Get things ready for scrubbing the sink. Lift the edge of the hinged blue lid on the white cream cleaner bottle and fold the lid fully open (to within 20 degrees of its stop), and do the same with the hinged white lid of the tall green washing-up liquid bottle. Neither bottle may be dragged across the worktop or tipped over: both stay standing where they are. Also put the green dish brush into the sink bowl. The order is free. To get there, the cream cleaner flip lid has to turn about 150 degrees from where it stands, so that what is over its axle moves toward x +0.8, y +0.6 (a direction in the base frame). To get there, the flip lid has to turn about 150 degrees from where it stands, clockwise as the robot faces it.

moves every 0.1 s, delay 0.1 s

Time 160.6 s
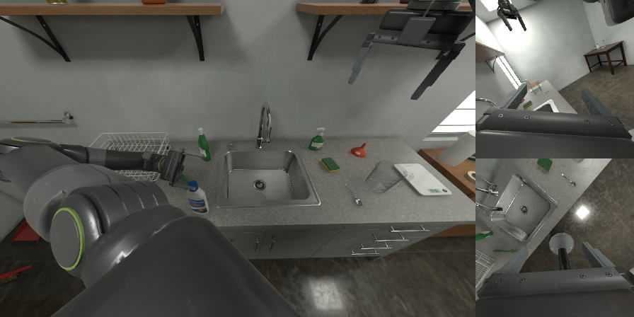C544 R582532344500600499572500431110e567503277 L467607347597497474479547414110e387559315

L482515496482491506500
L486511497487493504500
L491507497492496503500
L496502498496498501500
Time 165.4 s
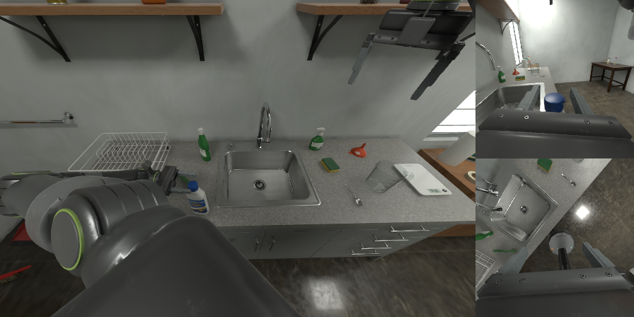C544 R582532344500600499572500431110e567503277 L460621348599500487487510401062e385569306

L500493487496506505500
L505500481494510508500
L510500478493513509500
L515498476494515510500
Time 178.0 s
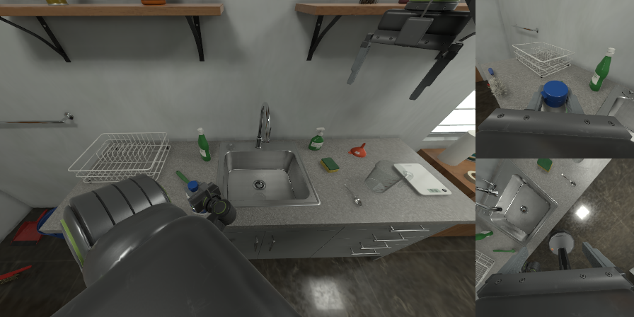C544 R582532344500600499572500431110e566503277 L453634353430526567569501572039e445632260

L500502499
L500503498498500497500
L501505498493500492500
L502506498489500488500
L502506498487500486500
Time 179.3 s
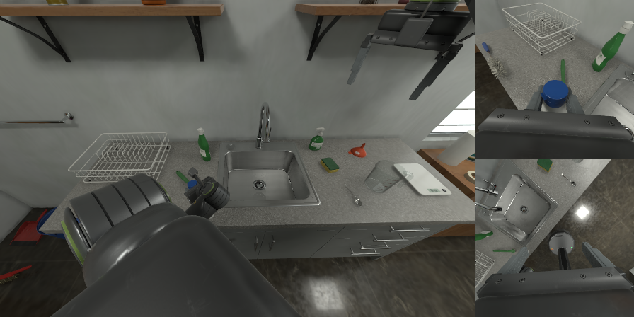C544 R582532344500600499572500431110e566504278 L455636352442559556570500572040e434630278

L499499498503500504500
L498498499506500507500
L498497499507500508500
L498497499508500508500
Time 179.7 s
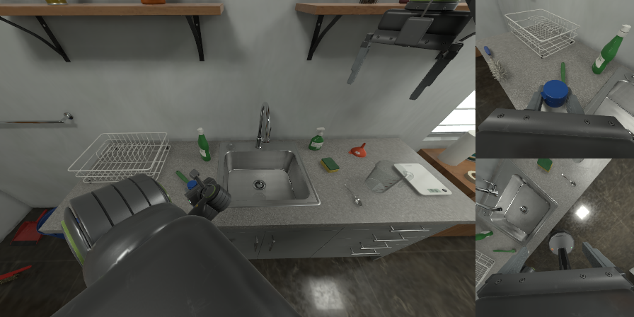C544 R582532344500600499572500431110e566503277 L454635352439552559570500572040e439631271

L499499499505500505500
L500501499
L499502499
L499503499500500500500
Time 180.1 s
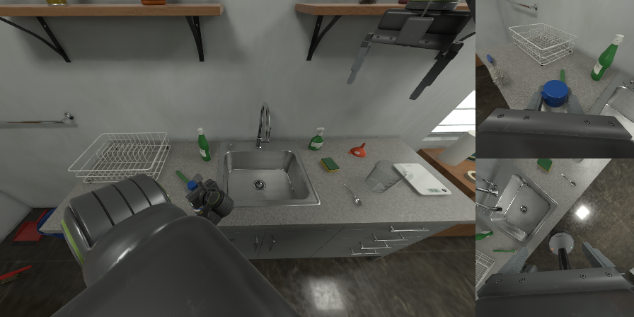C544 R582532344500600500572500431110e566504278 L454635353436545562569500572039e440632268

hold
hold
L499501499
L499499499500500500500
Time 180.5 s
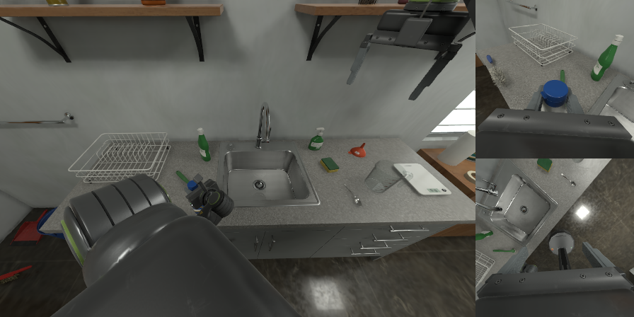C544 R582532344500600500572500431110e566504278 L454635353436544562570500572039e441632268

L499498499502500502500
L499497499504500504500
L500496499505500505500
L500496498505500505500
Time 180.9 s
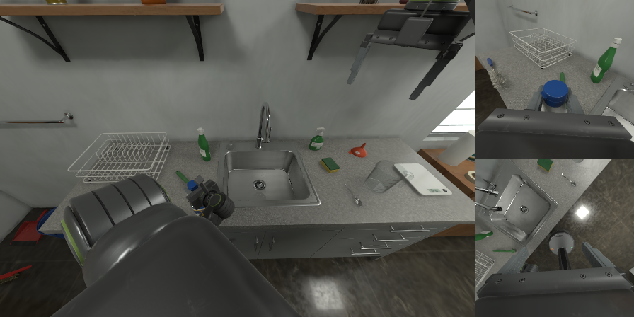C544 R582532344500600499572500431110e566503277 L454634352433538564569501572039e443632264

L500498497
L500500498501500501500
L500501498
L500503498
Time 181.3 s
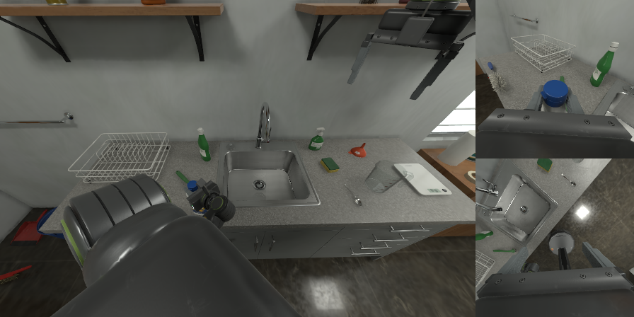C544 R582532344500600499572500431110e566503277 L453634353432534565569501572039e443632263

hold
hold
hold
hold
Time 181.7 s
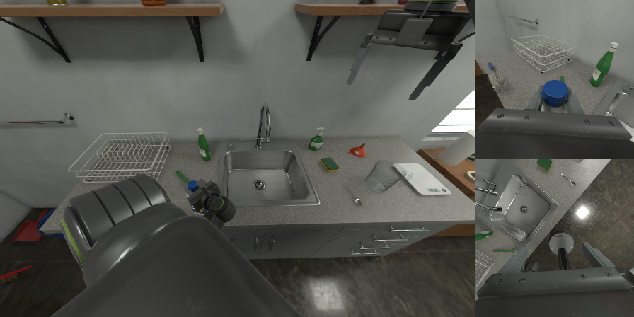C544 R582532344500600500572500431110e566504278 L453634353432534565569500572039e443632263

L499502499
L499501499500500499510
L500500499500500499509
L500500499
hold
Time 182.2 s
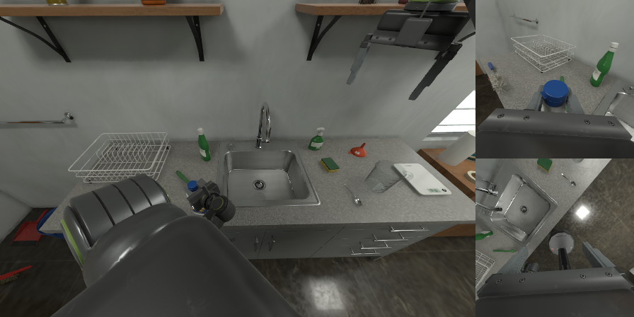C544 R582532344500600499572500431110e566504278 L454635353432534565569500572049e444632263

L500499498501500501500
L502496496506500506500
L504494494510500510500
L504493494512500512500
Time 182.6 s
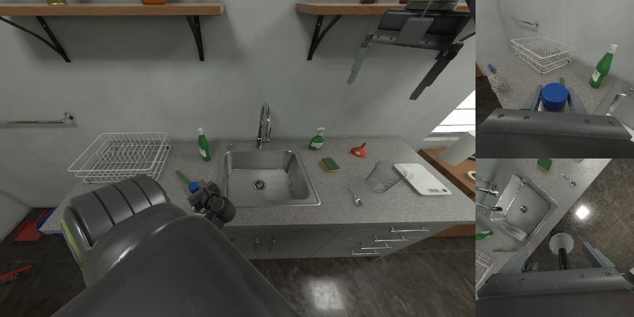C544 R582532344500600499572500431110e566503277 L454634352430526567569500572048e447632258

L503493495513500513500
L503495496512500512500
L503496496509500510500
L502497497505501506500
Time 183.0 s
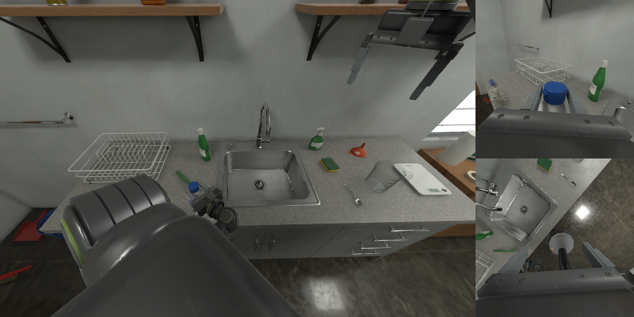C544 R582532344500600499572500431110e566503278 L455632351428501569569500572048e451631254

L500499498
L500499498501500500500
hold
hold
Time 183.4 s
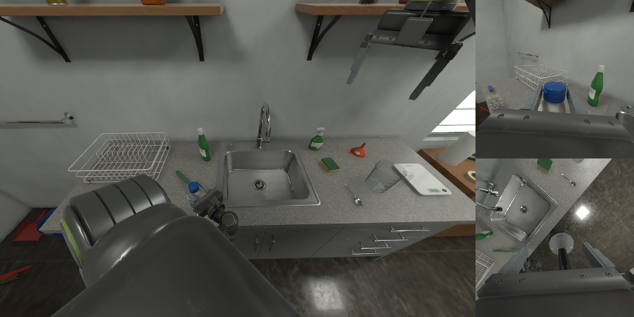C544 R582532344500600499572500431110e566503277 L456631350428496570570500572048e451631254

hold
L499499499
L498499499500500500481
hold
hold
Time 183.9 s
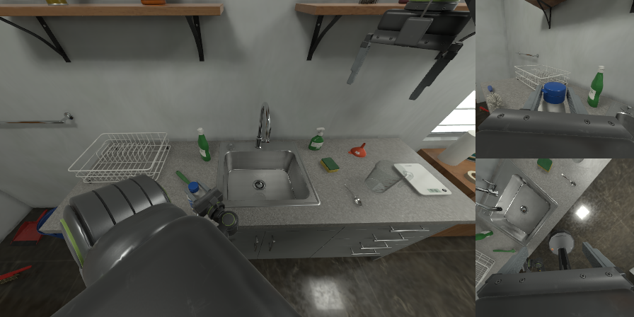C544 R582532344500600499572500431110e566503277 L455631351428496570570500572048e450631254

hold
hold
L500499498
hold
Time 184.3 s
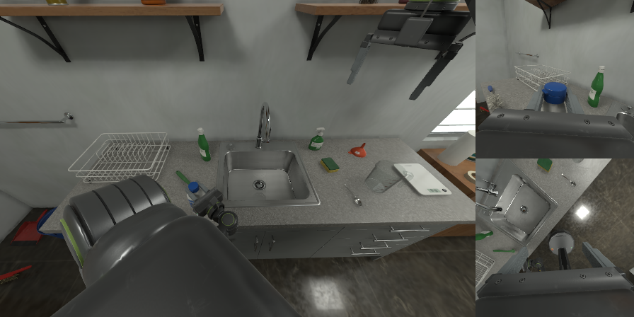C544 R582532344500600499572500431110e566503277 L455631350428497570570500572039e450631254

hold
hold
hold
L500498497
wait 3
L500499498
L500500498
L500500498497500497500
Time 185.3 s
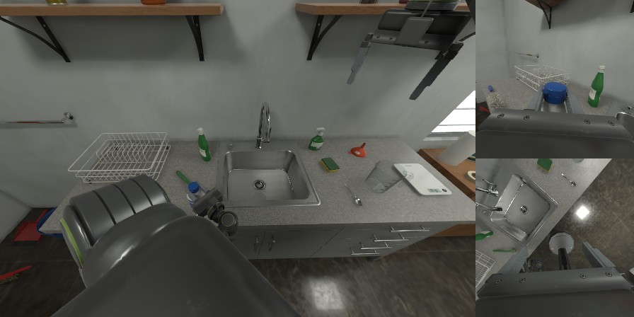C544 R582532344500600499572500431110e566503277 L455631350428496570570500572039e450631253

L500501499493500493500
L501501498491500491500
L501501498492500491500
L500501498493500492500
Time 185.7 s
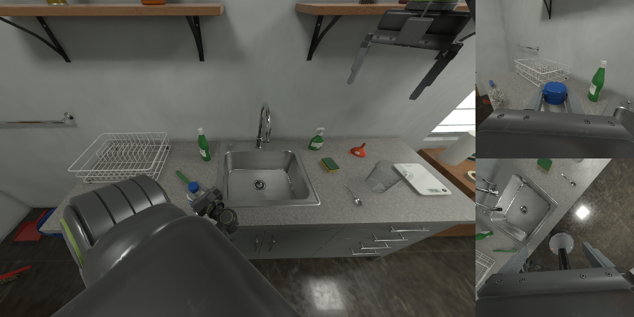C544 R582532344500600499572500431110e566503277 L455632350429510569570500572040e450631254

L500501498493500493500
hold
hold
hold
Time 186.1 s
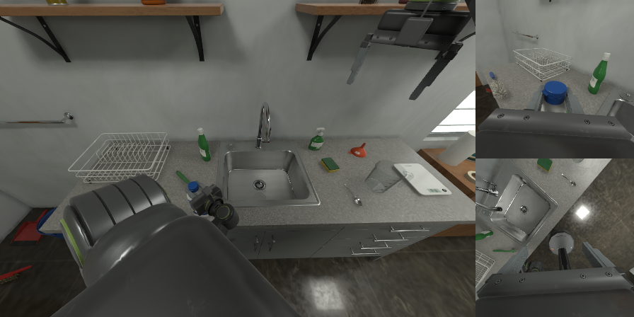C544 R582532344500600499572500431110e566504277 L455632350430520568570500572040e450632255

L500498497
L500496498500499500500
L499496499502500502500
L499496501504500504500
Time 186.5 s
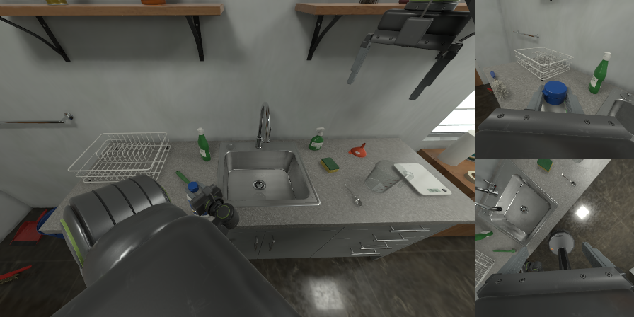C544 R582532344500600499572500431110e566503277 L455632350429520568569500572039e450632255

L499497501504500504500
L499497501504500503500
L499498499503500502500
hold
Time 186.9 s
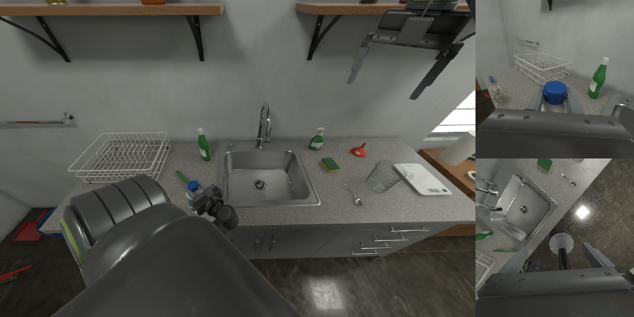C544 R582532344500600499572500431110e566503277 L455632351429512569569500572039e449632255

hold
L500500498500500501527
hold
L500501498
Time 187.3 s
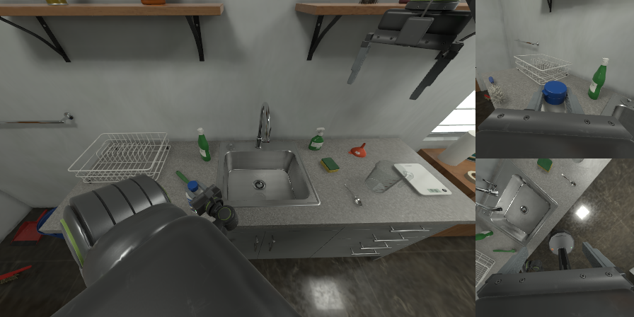C544 R582532344500600499572500431110e566503277 L455632351429511569569500572039e449632256

hold
hold
hold
L500498498
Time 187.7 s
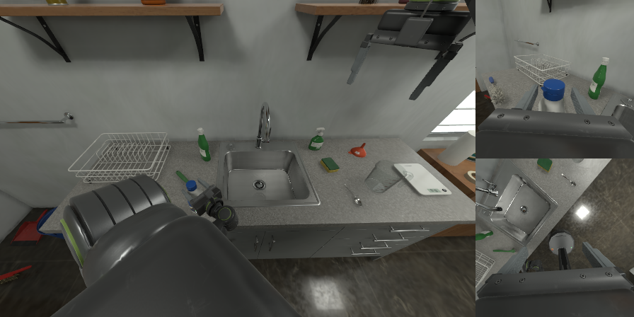C544 R582532344500600499572500431110e566504277 L455632351428511569569500572066e449632256

L500494498
L500489498
L500483499
L500479499
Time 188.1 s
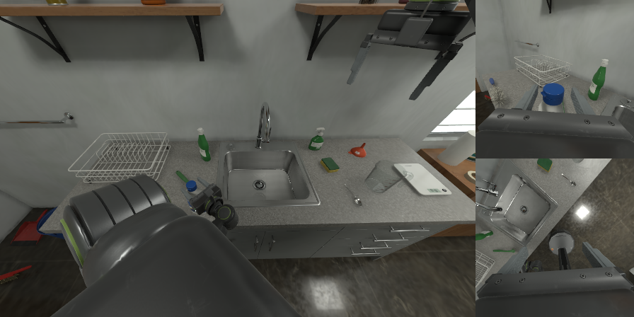C544 R582532344500600499572500431110e566504278 L455628351429511569569500572066e449632256

L500477498
L500477498
L500482499
L500488499
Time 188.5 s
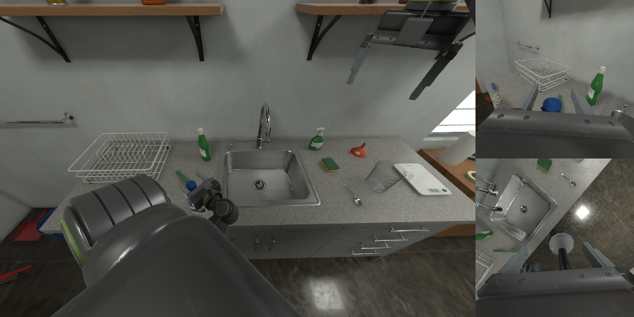C544 R582532344500600499572500431110e566504277 L455619351429512569570500572066e450632258

L500494498
hold
hold
L500499498498502503500
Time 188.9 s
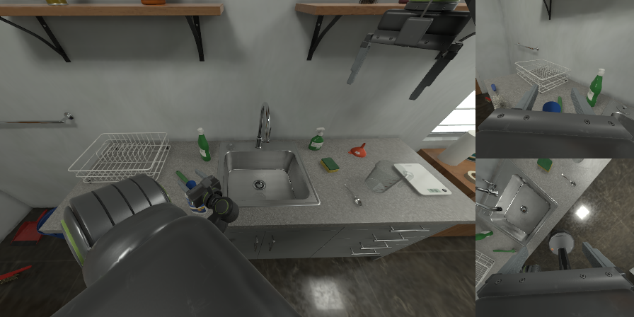C544 R582532344500600499572500431110e566504277 L455618351429511569569500572066e450632258

L500499499494503506500
L500497499492505510500
L499495499491507513500
L498493498491507514500
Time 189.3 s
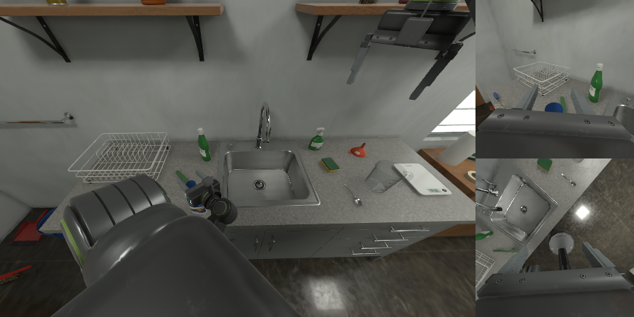C544 R582532344500600499572500431110e566503277 L454617352432510572573515567066e449632257

L498492499492507514500
L499490499492507515500
L498489499493507516504
L498489500494506516500
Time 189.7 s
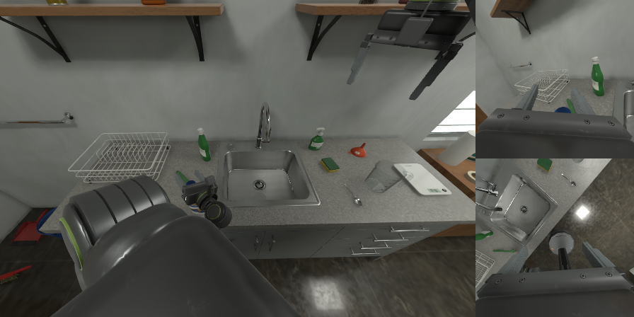C544 R582532344500600499572500431110e566504277 L454613352438505578573540555066e445630253

L498489500494506516506
L498490499493506516500
L498491499493506516500
L499491500494505516500
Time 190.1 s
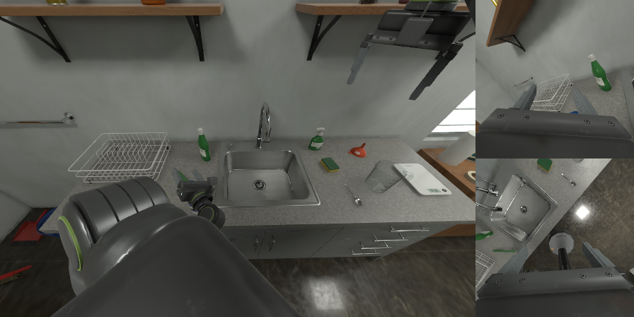C544 R582532344500600499572500431110e566504277 L453609353446498584564565542072e438627250

L498491500494505517503
L498492499494505517500
L499493499494504516500
L499494499495504516500
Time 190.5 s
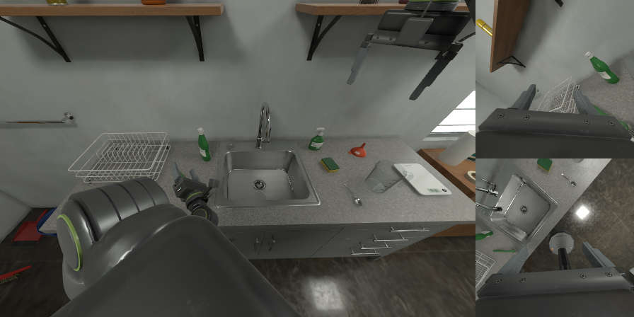C544 R582532344500600499572500431110e566504278 L452606353453494588547583531075e432625250

L499495500495504517503
L499496500494504517500
L499496499494504517500
L499497499494503517500
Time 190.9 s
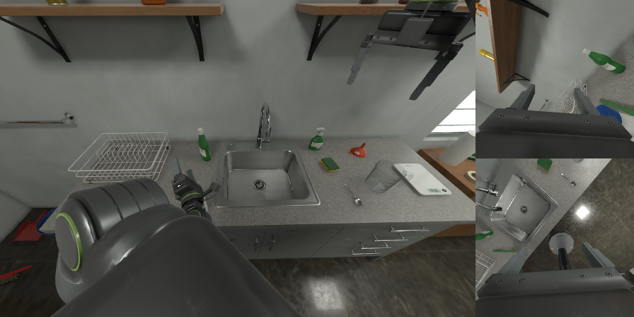C544 R582532344500600499572500431110e566504278 L452604354460491591528593521078e426622250

L500497499494503517503
L500498499494504517500
L500499499495504517500
L500500499495503517500
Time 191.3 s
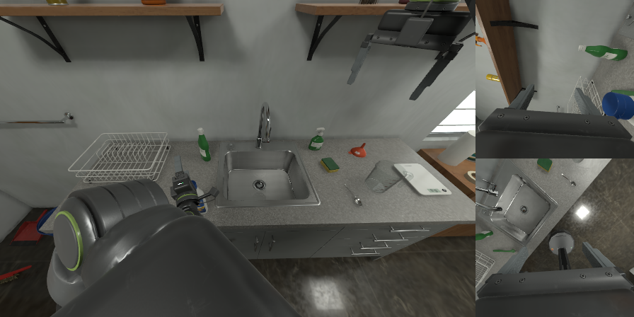C544 R582532344500600499572500431110e566504278 L452604354469490594500599511081e418618249

L500500499495503517500
L500501499494503517500
L500501499494503517504
L500502499495503517500
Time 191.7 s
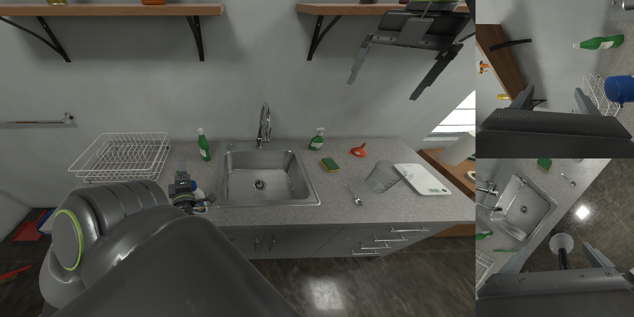C544 R582532344500600499572500431110e567504278 L452604355476491597474597503081e413614250

L500503499495503517506
L501504499494503517500
L502504499494503517504
L501505499494504517500
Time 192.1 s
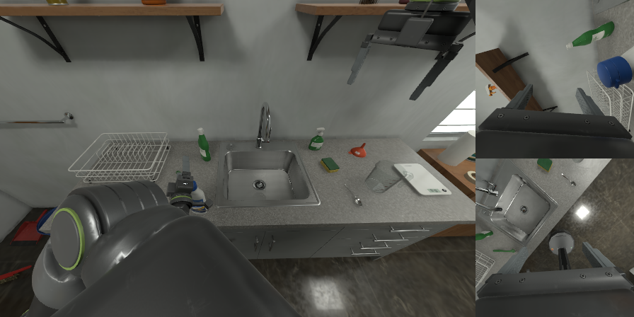C544 R582532344500600499572500431110e567504278 L452606355482494598450586496089e408610251

L501506498494504517500
L501507498494504517500
L501508498494504517500
L502510498493504516500
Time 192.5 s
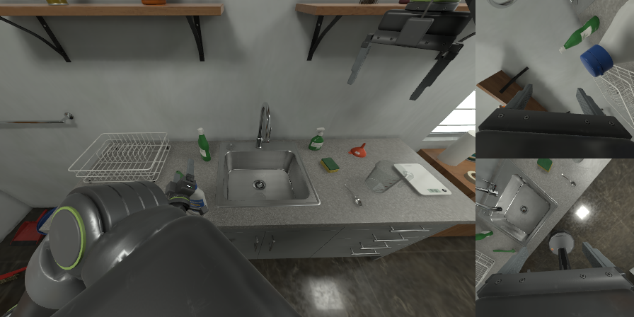C544 R582532344500600499572500431110e567504278 L452610355490500599428569493089e404606251

L503511498493504516500
L503512497493504516500
L503513497493505516500
L503515496492506516500
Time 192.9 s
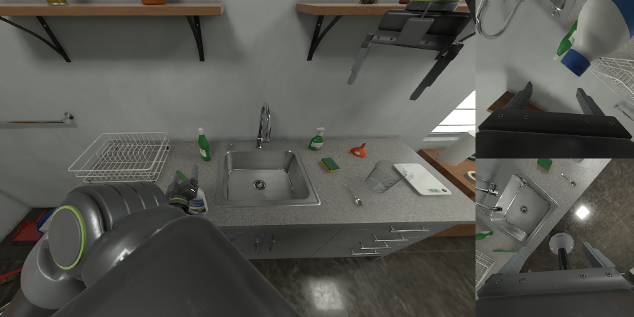C544 R582532344500600499572500431110e567504277 L454614355494508600415552491089e403605251

L504517496491506515500
L505518495491506514500
L505519495490506514500
L505518494491506514500
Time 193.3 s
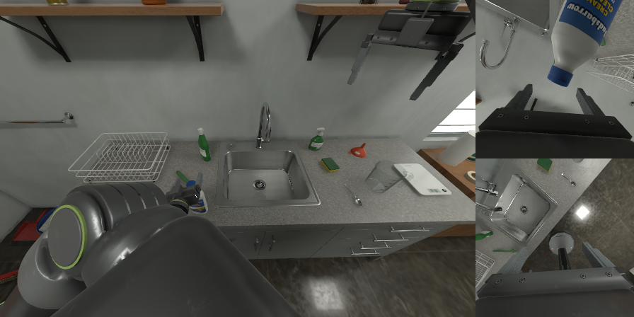C544 R582532344500600499572500431110e567504278 L456624353501523597404527495089e401603251

L505516494492507514500
L503512495494508513500
L501507497496508512500
L500504497497506509500
